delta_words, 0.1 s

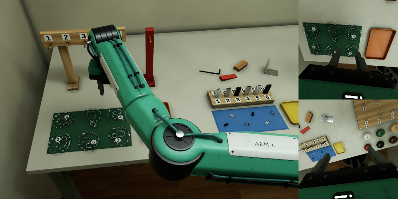R 695 445 748, 0 100 0, 100 0 -1, 110. L -129 618 585, -4 100 0, 100 4 -1, 44. Camera 791, 0 75 66, 100 0 0

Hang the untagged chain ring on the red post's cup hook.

R right 0 L left 48 down 43 away 10 ccw 1 tipleft 1
